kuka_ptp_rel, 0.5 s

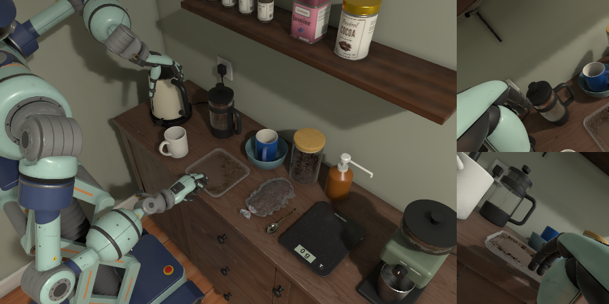R joints -34 15 -7 120 -36 -18 48, 393 -232 -6, 57 1 -82, 82 -2 57, 57, tips 15 11 125, 24 83 125, 6 85 125, -10 40 66. L joints 104 10 -91 115 66 -95 104, 448 -66 315, 0 0 -100, -100 0 0, 96, tips 15 12 123, 21 -106 124, 4 -106 125, -13 -107 122. Torso joints 460. Camera -35 -908 950, 46 54 -70, 73 -68 -4

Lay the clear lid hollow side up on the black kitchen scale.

R: PTP_REL {A1 -1.26, A2 1.71, A3 -0.60, A4 2.72, A5 -0.80, A6 -1.96, A7 1.68}
R: GRIP(45.4)
R: SET_thumb({thumb_x 0.0, thumb_y 8.5, thumb_z -1.1})
R: SET_index({index_x -0.8, index_y -4.6, index_z -0.5})
R: SET_middle({middle_x 0.0, middle_y 0.9, middle_z -1.0})
R: SET_ring({ring_x 0.0, ring_y 0.7, ring_z -2.5})
L: PTP_REL {A1 0.07, A2 0.06, A3 0.06, A4 0.28, A5 0.04, A6 -0.12, A7 0.20}
